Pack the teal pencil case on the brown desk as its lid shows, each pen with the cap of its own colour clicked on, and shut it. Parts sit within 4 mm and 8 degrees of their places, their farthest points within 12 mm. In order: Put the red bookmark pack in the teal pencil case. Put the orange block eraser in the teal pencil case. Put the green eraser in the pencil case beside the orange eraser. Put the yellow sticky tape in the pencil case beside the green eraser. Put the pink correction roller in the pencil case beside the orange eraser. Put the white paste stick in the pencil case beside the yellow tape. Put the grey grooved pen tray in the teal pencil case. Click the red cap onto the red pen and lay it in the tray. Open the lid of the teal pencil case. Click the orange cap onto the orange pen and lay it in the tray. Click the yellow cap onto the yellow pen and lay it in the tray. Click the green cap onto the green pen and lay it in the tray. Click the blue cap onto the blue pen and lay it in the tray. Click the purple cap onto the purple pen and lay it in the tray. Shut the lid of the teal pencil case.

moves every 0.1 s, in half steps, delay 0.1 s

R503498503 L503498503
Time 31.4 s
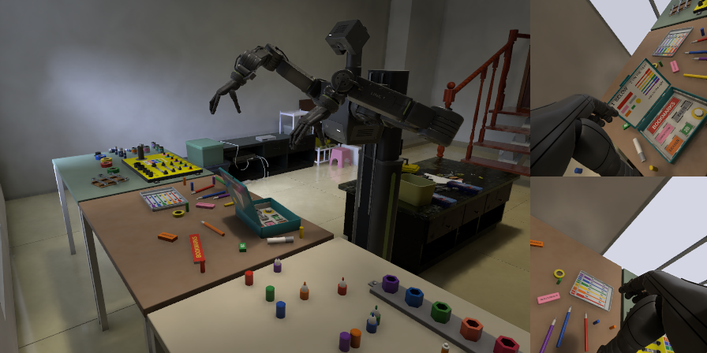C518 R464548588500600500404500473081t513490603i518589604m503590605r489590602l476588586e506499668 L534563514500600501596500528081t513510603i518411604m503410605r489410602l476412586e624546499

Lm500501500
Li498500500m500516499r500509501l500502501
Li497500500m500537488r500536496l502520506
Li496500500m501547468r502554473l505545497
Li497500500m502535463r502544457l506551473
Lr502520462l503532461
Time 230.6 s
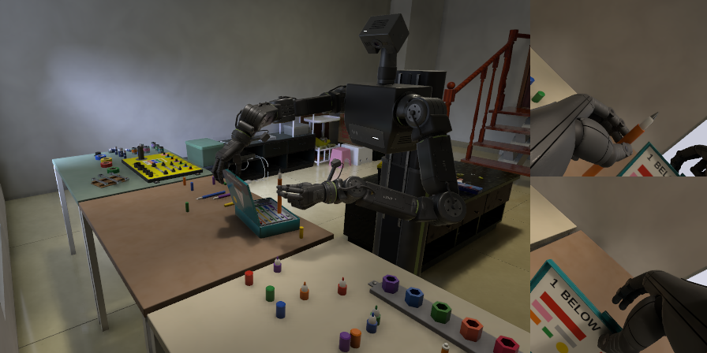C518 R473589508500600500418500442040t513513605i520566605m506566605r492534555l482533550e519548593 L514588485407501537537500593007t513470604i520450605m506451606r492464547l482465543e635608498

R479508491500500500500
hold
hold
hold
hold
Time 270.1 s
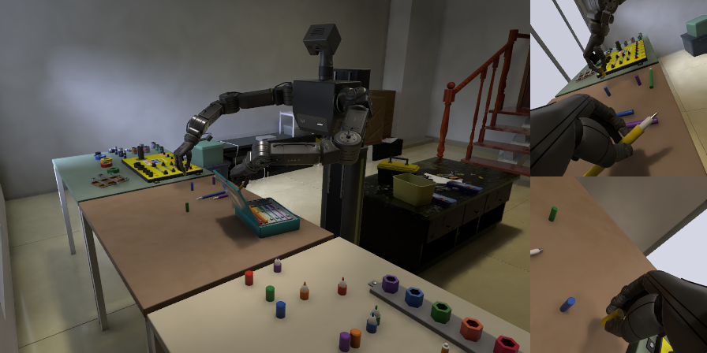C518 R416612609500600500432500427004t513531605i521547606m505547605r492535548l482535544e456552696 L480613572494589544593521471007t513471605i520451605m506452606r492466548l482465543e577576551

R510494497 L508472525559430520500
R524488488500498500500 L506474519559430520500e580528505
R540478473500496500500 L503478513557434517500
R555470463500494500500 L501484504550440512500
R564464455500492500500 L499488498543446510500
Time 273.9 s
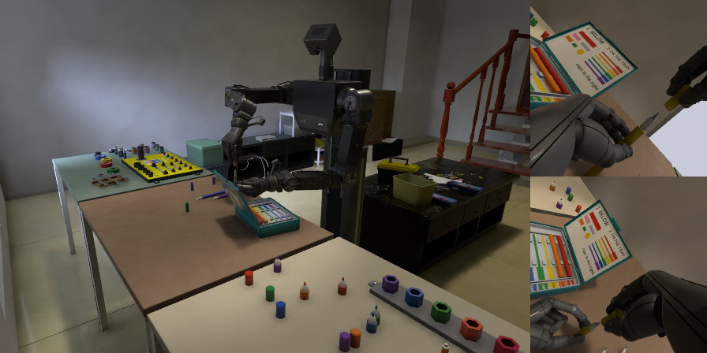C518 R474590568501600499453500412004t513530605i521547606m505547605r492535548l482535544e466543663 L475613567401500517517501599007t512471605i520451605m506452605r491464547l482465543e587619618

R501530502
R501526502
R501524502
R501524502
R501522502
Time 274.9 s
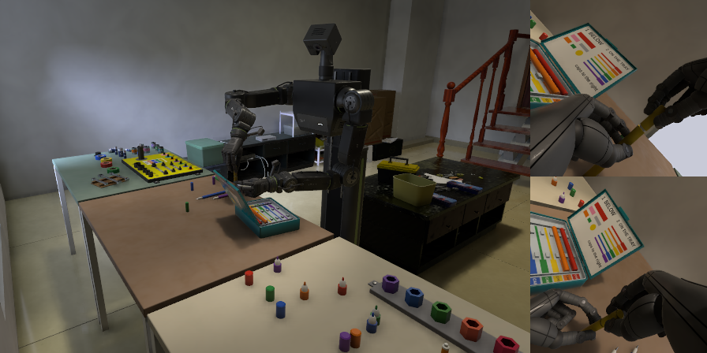C518 R473599567502600498453500412004t513530605i521547606m505547605r492535548l482535544e466547663 L475613567401500517517502599007t512471605i520451605m506452605r491464547l482465543e588619618

hold
Rt501505499i499497499m500499500
Rt500499500i500499500m500499500
Ri500501500m500501500
Rt500499500i500502500m500502500 Lt502484495m499510495
Rt500499500i500503500m500503500
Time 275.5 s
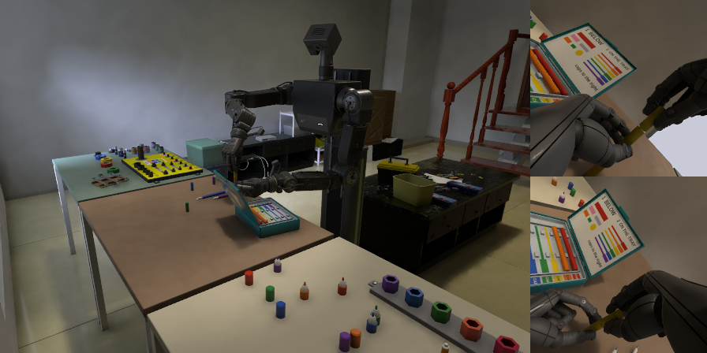C518 R473599567502600498453500412007t513528606i521548606m505547606r492535548l482535544e466548663 L475613567401500517517502599007t512471605i520451605m506452605r491464547l482465543e588619618

Rt500497500i500503500m500503500
Rt500493499i500507499m500508499r500499502l500499502
Rt500492499i499509499m500509499r500499504
Ri499507500m500507500r500499503
Rl501498503
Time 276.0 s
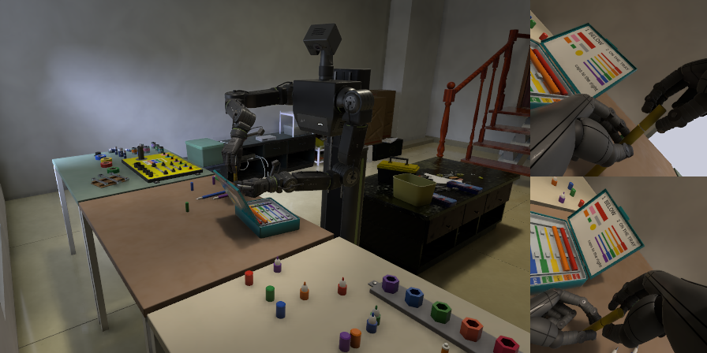C518 R473599567502600498453500412022t513522605i520557605m505557605r492534551l482534546e466548663 L475613567401500517517502599007t513471605i520451605m505452605r491464547l482465543e588619618

Rt500499500r500500502
hold
R501490502l500500501
R501476502r500500502
R502462499l500500501
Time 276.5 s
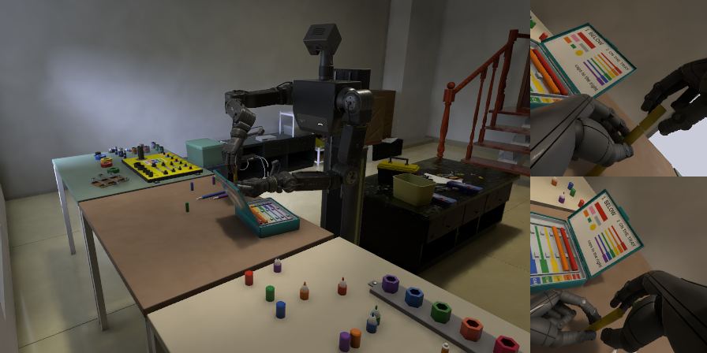C518 R473598567502600498453500412026t513520605i520559606m505558605r492534553l482532549e466547663 L475613567401500517517502599007t513471605i520451605m505452605r491464547l482465543e588619618

R499452493501500502500r500500502
R495456485504500502500l500501501
R492468475507500502500
R491486474
R493502480
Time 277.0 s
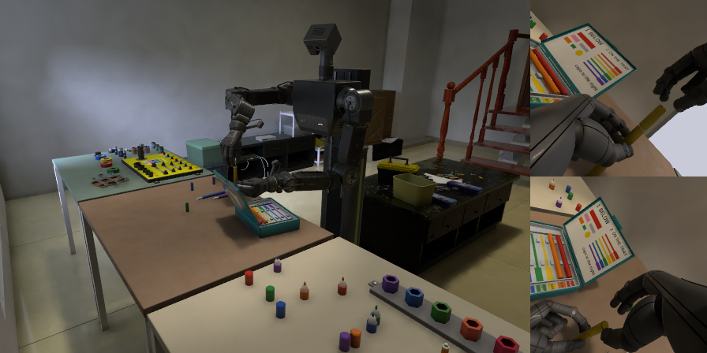C518 R472591564501600501453502412026t513520605i520559606m505558605r492534555l482533550e468544659 L475613567401500517517502599007t513471605i520451605m505452605r491464547l482465543e587619618

R495512488e510500487
R497516497501500502500
R500516500
R501516502
R501518502
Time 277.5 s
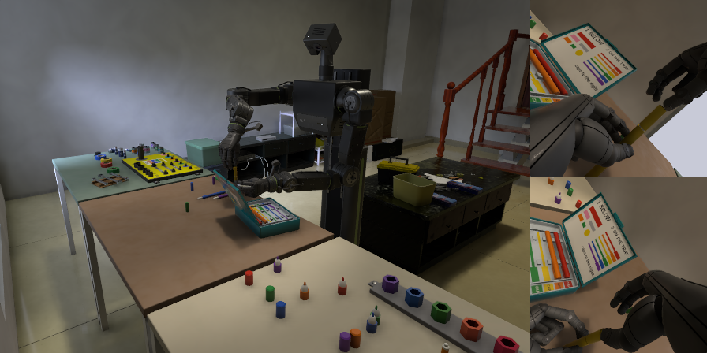C518 R471594563501600502453502412026t513520605i520559606m505558605r492534555l482533550e470544657 L475613567401500517517502599007t513471605i520451605m505453605r491464547l482465543e588619618

R501520502
R501522502 Lt500484494
hold
hold
hold
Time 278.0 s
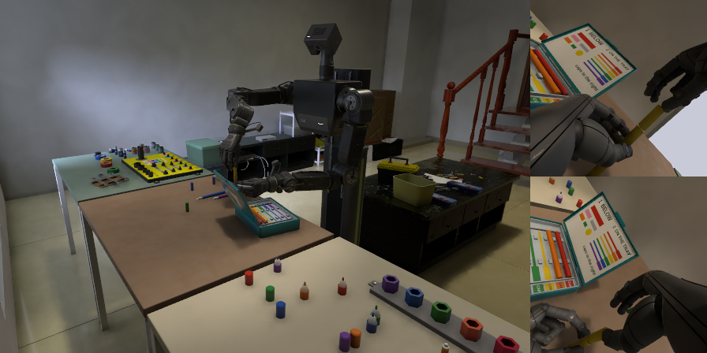C518 R472594563501600503453503412027t511520604i520559606m505558605r492534555l482533550e470544657 L475613567401500517517503599007t512471605i520451605m505452605r491464547l482465543e587619618

R498522501t502501501
R498524501
hold
Rt503501501
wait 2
R498508501t503501501
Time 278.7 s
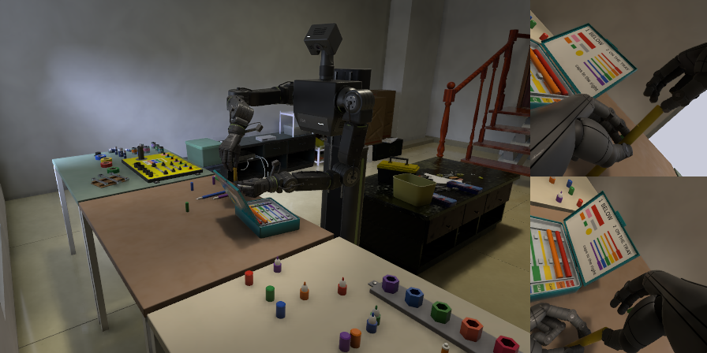C518 R472594563501600503453503412026t512520604i520559606m505558605r492534555l482533550e470545656 L475613567401500517517502599007t512471605i520451605m505452605r491464547l482465543e587619617

R500488503
R500462500t503501501
R501436502t503500501 L501494502
R493418517497506500500t500499500 L503478503e500500494
R481418540497510500500t498499500 L503460503499502498500e501500486
R456436575498516501500e462462567 L503446497493508482500e513498444
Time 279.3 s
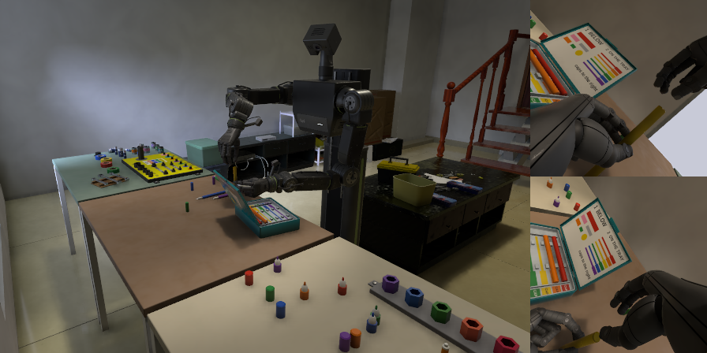C518 R471586563501600502452503413026t514520605i520559606m505558605r492534555l482533550e469540659 L475612567401500517517502598007t513471605i520451605m505452605r491464547l482465543e588619617

R434456604498518501500e449472597 L507440486487518464500e525490391
R418474629498518501500e444482622 L517442464476526444500e538474333
R410488641498516501500e449494637 L530448445468534432500e543448289
R408494648500514500500e457498643 L543460424459538427500
R407500649500514500500 L552470407453540427500
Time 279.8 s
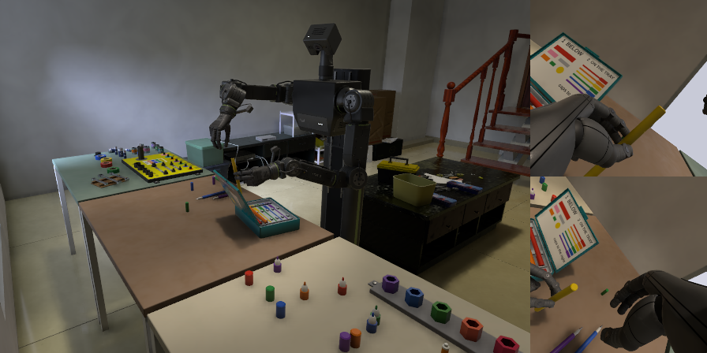C518 R457578584500600500442500418026t513520605i520559606m505558605r492534555l482533550e459536681 L477602562409530529532507594007t513471605i520451605m505452605r491464547l482465543e594614588

R408500651500514500500 L562484394447540429500
R408500648500514500500 L567494384444540432500
R414500640500514500500 L568506383440538436500
R423498625500512500500e505504607 L567514387436538441500
R439498600501510502500 L560526398432538448500
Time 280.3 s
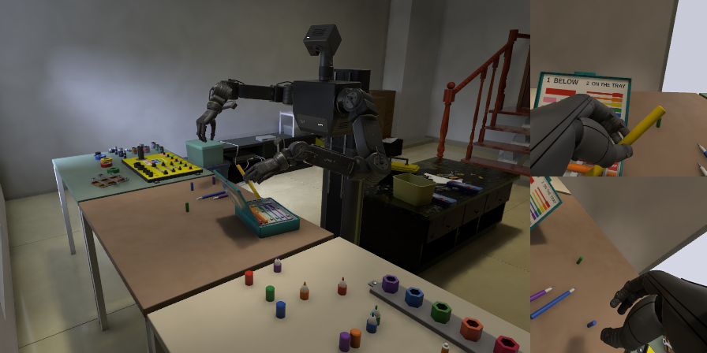C518 R439578612500600499435499424026t513520605i520559606m505558605r492534555l482533550e456538708 L490602541443577528561517577007t513471605i520451605m505452605r491464547l482465543e603589556

R455496573 L551536412430538452500
R475496545 L537544436431536459500
R488496523502502499500 L526546459437532467500
L514546480452524478500
L506542492470516486500
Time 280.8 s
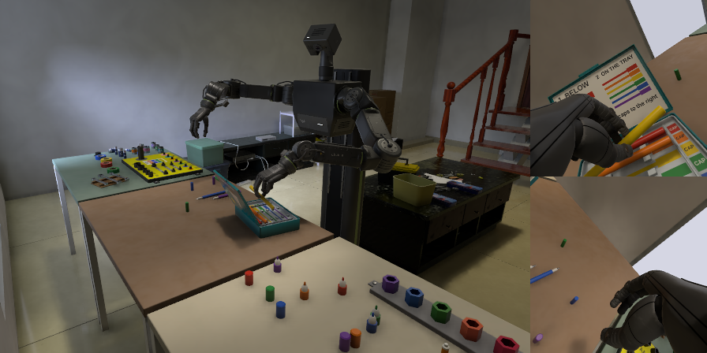C518 R432578623500600500432500427026t513520605i520559606m505558605r492534555l482533550e457538716 L499610526472596499583525550007t513471605i520451605m505452605r491464547l482465543e605581551

L503530500483508493500
hold
hold
hold
hold
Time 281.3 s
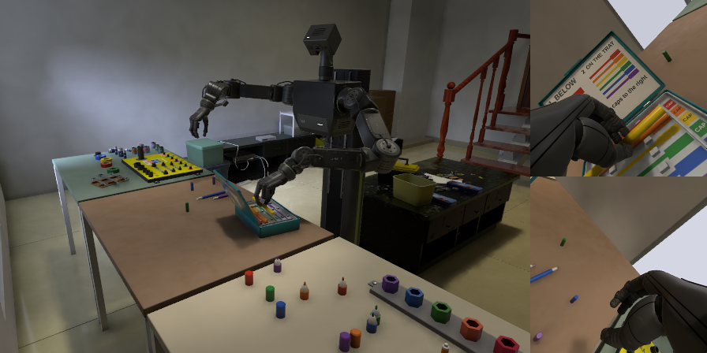C518 R432578624500600500432500427026t513520605i520559606m505558605r492534555l482533550e457538716 L500615525476597490587526543007t513471605i520451605m505452605r491464547l482465543e605582552

L501512502501504502500
L500526503501506502500
L500536503
L500536503500504500500
L501524502
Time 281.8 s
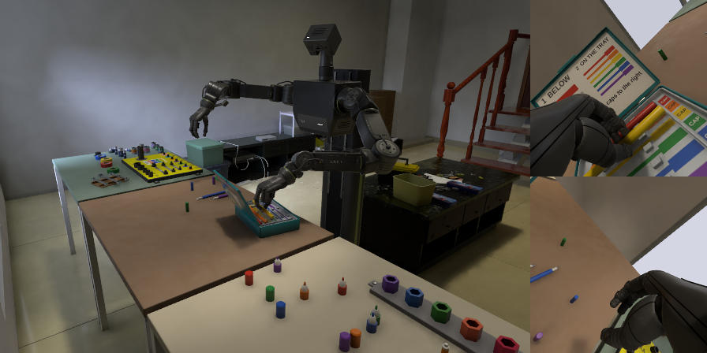C518 R432578623500600500432500427026t513520605i520559606m505558605r492534555l482533550e457538716 L499620525475596492588526541007t513471605i520451605m505452605r491464547l482465543e605583553

hold
hold
L501500502
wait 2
Lt500492498i499504499m500505498
Lt499500500i500501500m500501500
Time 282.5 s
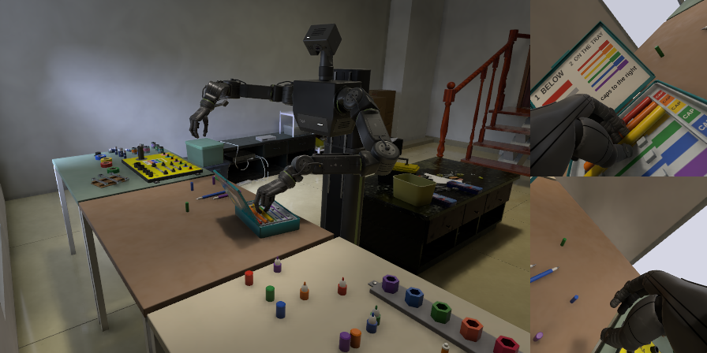C518 R432578623500600500432500427026t513520605i520559606m505558605r492534555l482533550e457538716 L500622525475597492588526540007t513471605i520451605m505452605r491464547l482465543e605583553

Lt500501500i500499500m500499500
Lt500501500i500498500m500498500
Lt500501500i500497500m500498500
Lt500502500i500497500m500497500
Lt500504499i500496500m500494499r500500502l500500501
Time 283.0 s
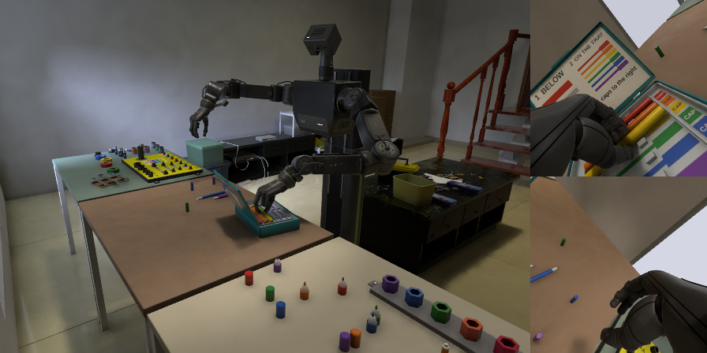C518 R432578624500600500432500427026t513520605i520559606m505558605r492534555l482533550e457538716 L500622525475597492588526540012t512474605i520449605m505450606r491464547l482465543e605583553

Lt500504499i500496500m500495500r500501503l500502505
Li500496500m500497500r500502506l500501504
Lt500501500l500501502
L503490503t500499500i500497500r500500503l501501502
L505474503r500500502l501501502
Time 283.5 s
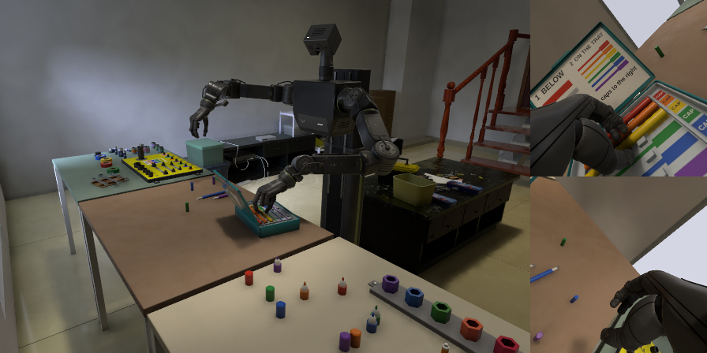C518 R432578624500600500432500427026t513520605i520559606m505558605r492534555l482533550e457538716 L500622525475597492588526540019t512477604i520445605m505446605r491466553l482467547e605583553

L511454506i500498501r500500502
L513434512500498497500i500501500l500500501
L504432536502496493500i500502500r500500501l500500501
L484444567504494489500
L460464601505494488500
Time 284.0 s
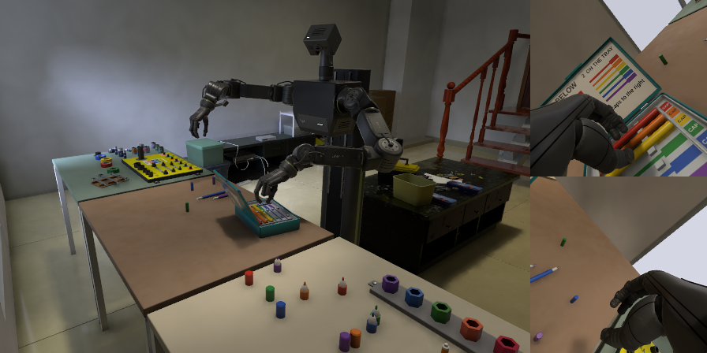C518 R432578623500600500432500427026t513520605i520559606m505558605r492534555l482533550e457538716 L500611529478597492588523542018t512476604i520445605m505445605r492466555l482468549e605580551

L441482627505494488500
L430494642505494490500e400540525
L426500651505494490500
L423504653503494492500e382534541
L422506654503494492500e376510533
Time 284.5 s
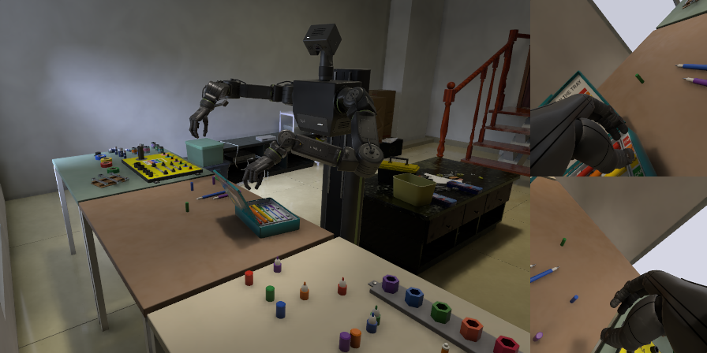C518 R432578624500600500432500427026t513520605i520559606m505558605r492534555l482533550e457537716 L487610556486599494587515546018t512476604i520445605m505445605r492466555l482468550e587588556

L420508656503496492500e372482523
L421510653503496492500e368458519
L422514652503496492500e363436518
L424514650505496493500e358418528
L424514650503496492500e355410543
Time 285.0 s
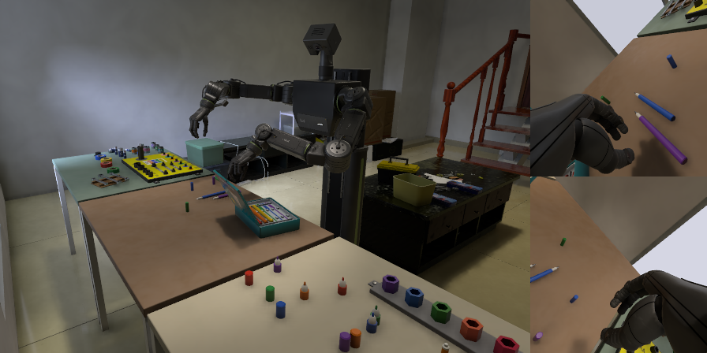C518 R432578624500600500432500427026t513520605i520559606m505558605r492534555l482533550e457537716 L471613586492600496587509549018t512476604i520445605m505445605r492466555l482468550e561581560

L424514647503496492500e359418566
L424514647503496492500e366430589
L425512649505496493500e373428607
L428510644503496495500e391440618
L435506630503496495500e410456622
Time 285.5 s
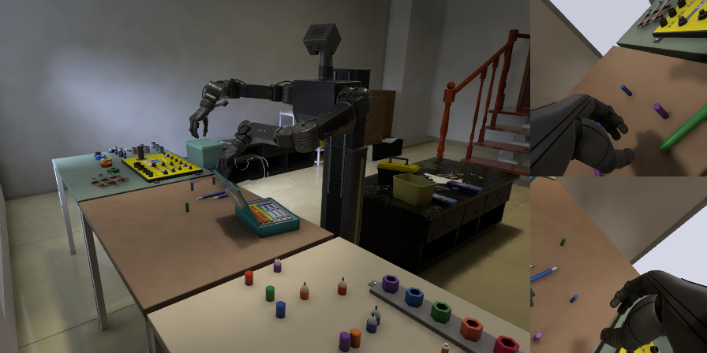C518 R432578624500600500432500427026t513520605i520559606m505558605r492534555l482533550e457537716 L456616615498600499585503552018t512476604i520445605m505445605r492466555l482468550e535566577

L446504609503496495500e436480613
L460500585e456492593
L474500559
R503498497
hold
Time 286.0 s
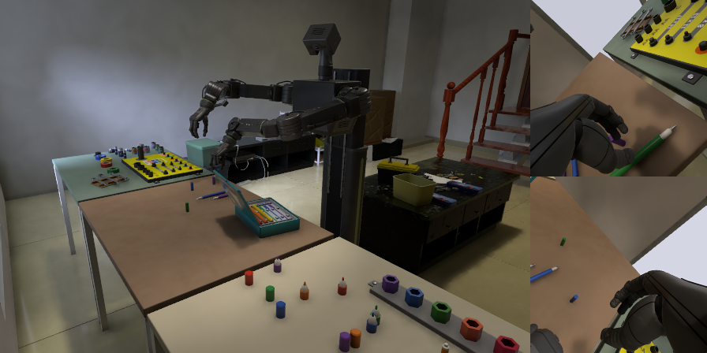C518 R432578624500600500432500427026t513520605i520559606m505558605r492534555l482533550e457537716 L448617631500600500584500554018t512476604i520445605m505445605r492466555l482468550e525563594

hold
hold
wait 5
L503514497t500502500i500498500m500498500
L505530496
L505550496502500499500
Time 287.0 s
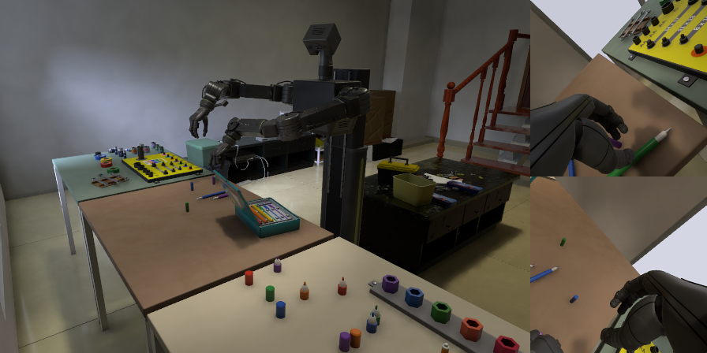C518 R432578624500600500432500427026t513520605i520559606m505558605r492534555l482533550e457537716 L448619631500600500584500553021t512478604i520444605m505444605r492466555l482468550e525564594

L504560499
L503558500
L503546500
L503528500
hold
